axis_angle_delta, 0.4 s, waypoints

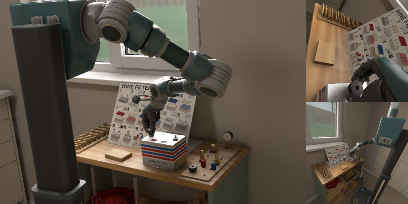R 449 -77 138, 0 0 -100, 69 72 0, 23, tips 17 29 123, 24 67 124, 5 68 124, -10 42 56, -22 41 51. Base. Camera -971 -699 701, 89 38 -27, 37 -93 -7

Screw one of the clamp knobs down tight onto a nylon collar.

position: 0.3 0.0 0.2; rotation: 0.02 -0.02 -1.00 22.7; gripper: 0.8; thumb: 0.3 4.0 -2.1; index: -0.3 -1.8 -0.6; middle: 0.0 -1.7 -0.8; ring: 0.0 -0.1 0.1; little: 0.1 -0.1 0.1
base: 0.0 0.0 0.0
